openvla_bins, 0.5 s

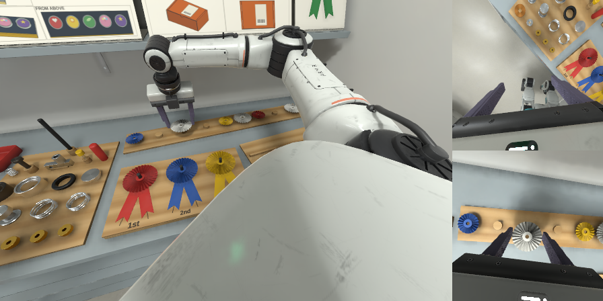R -177 -110 587, -8 46 89, 97 -17 17, 81. L -367 147 90, 0 70 72, 35 -67 65, 128. Base. Head -52 46. Camera 415, 0 -70 -72

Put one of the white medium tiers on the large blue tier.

146 191 61 128 128 128 151 128 128 128 128 128 128 255 128 128 128 128 128
